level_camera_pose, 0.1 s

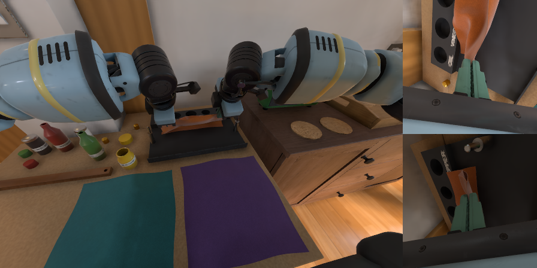R 66 270 397, -10 87 48, 18 49 -85, 2. L -109 269 361, -10 87 48, 17 49 -86, 2. Base. Head -11 43. Camera 367, 0 68 73, 100 0 0
R516567349490587548518549415002 L473567340490587548517549414002 B500500500 E500500

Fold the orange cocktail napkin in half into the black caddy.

R517570347490587549518550415000 L473570338490587548517549415000
